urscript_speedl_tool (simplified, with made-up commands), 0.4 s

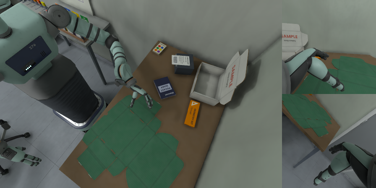R -496 698 21, 0 100 0, 85 0 -53, 81, tips 13 -10 103, 18 89 104, 3 90 105. L 5 674 249, 1 60 -80, -97 21 14, 81, tips 13 10 103, 18 -89 104, 3 -90 105. Base. Camera 1574, 1 90 43, 100 -1 0

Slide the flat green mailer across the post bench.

right: speedl(in_tool([0.001, -0.001, -0.001, 0.00, 0.00, 0.00]), a=5)
right: rq_move(0)
right: set_thumb([0.000, 0.000, 0.000])
right: set_index([0.000, 0.000, 0.000])
right: set_middle([0.000, 0.000, 0.000])
left: speedl(in_tool([-0.119, -0.017, -0.005, 0.17, 0.00, -0.04]), a=5)
left: rq_move(0)
left: set_thumb([0.000, 0.000, 0.000])
left: set_index([0.000, 0.000, 0.000])
left: set_middle([0.000, 0.000, 0.000])
set_base([0.000, 0.000, 0.000])
